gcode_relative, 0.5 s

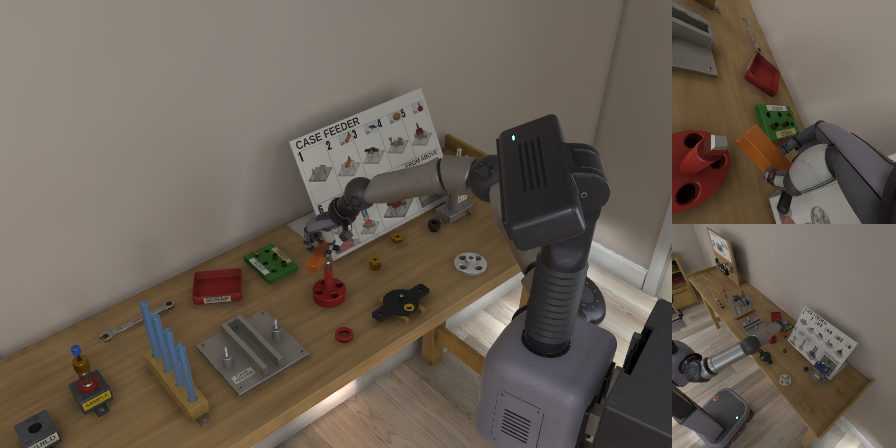R 648 -231 67, 0 0 -100, 97 24 0, 10, tips 13 24 104, 13 55 105, 5 37 56, -8 34 51. Base. Camera -138 742 1079, 48 -64 -60, -81 -59 -3

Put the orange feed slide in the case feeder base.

G91 G1 X-76.6 Y-60.7 Z9.0 A-0.4 B0.2 C12.0 S0.0
M100 (middle) 0.0 1.0 -1.5
M100 (ring) 0.0 1.0 -1.5
